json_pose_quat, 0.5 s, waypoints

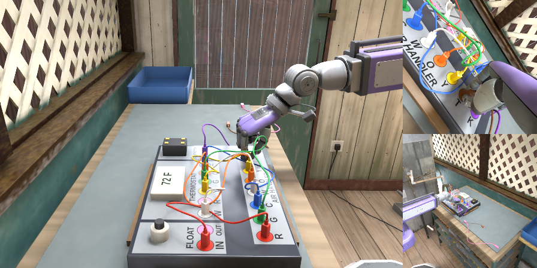R 651 66 73, 7 -14 -99, 97 26 4, 0, tips 15 39 122, 16 64 122, 7 33 74, -8 29 68, -18 30 60. Base. Camera 790 828 467, -2 -92 -40, -100 2 0
{"arm": {"position": [0.651, 0.066, 0.073], "rotation": [0.071, 0.608, 0.790, -0.032], "gripper": 0.000, "thumb": [0.015, 0.039, 0.122], "index": [0.016, 0.064, 0.122], "middle": [0.007, 0.033, 0.074], "ring": [-0.008, 0.029, 0.068], "little": [-0.018, 0.030, 0.060]}, "base": [0.000, 0.000, 0.000]}

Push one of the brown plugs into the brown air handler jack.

{"arm": {"position": [0.650, 0.065, 0.073], "rotation": [0.071, 0.609, 0.789, -0.032], "gripper": 0.009, "thumb": [0.015, 0.029, 0.122], "index": [0.015, 0.066, 0.122], "middle": [0.006, 0.039, 0.093], "ring": [-0.009, 0.031, 0.077], "little": [-0.018, 0.032, 0.071]}}
